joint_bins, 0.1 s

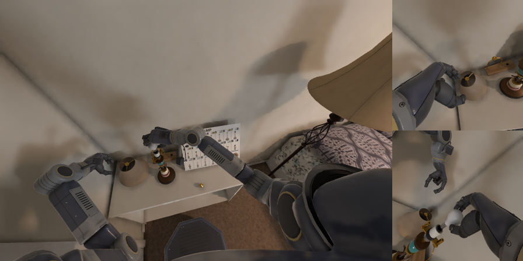R joints 24 29 -61 92 59 -43 -46, 490 104 400, 34 44 -83, 21 83 52, 39, tips 15 19 124, 24 73 125, 6 73 125, -10 43 56, -22 41 51. L joints 17 10 16 103 20 -82 -16, 462 328 323, 4 -20 -98, -99 -17 0, 44, tips 15 -17 124, 24 -76 126, 6 -77 126, -10 -40 66, -21 -39 59. Torso joints 806. Base. Camera 108 -17 922, 62 -15 -77, -23 -97 0

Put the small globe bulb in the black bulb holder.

129 126 127 127 129 130 124 65 128 128 128 128 128 128 128 128 128 128 128 128 128 128 128 128 128 128 128 128 128 128 118 128 128 128 128 128 128 128 128 128 128 128 128 128 128 128 128 128 128 128
